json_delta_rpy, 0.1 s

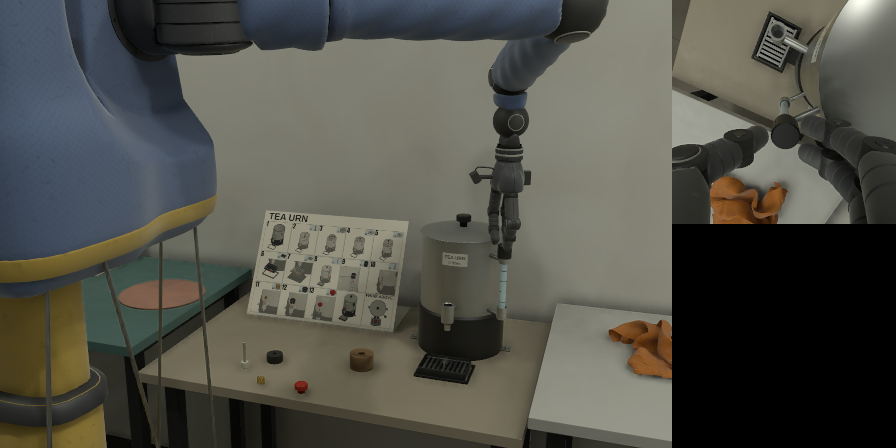R 837 -455 312, 0 0 -100, 87 50 0, 30, tips 0 -27 176, 15 25 178, -15 26 178. Base. Camera -774 -907 779, 85 46 -26, 48 -88 -1

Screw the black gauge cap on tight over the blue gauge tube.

{"arm": {"position": {"x": 0.5, "y": -0.4, "z": 0.1}, "rotation": {"roll": 0.1, "pitch": 0.0, "yaw": 10.7}, "grip": 0.19}}
